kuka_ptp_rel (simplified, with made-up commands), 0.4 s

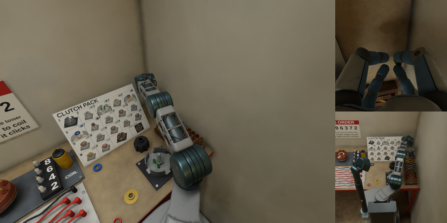R joints 54 -39 61 42 40 71 82, 642 -365 914, -2 -21 -98, -71 -69 16, 20, tips 0 -19 156, 21 0 157, 0 20 157, -19 0 156. Torso joints 587. Base. Camera 4 107 1569, 57 -51 -64, -66 -75 0

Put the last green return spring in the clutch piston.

PTP_REL {A1 2.22, A2 -6.31, A3 -14.89, A4 11.57, A5 6.39, A6 2.43, A7 -7.52}
GRIP(17.3)
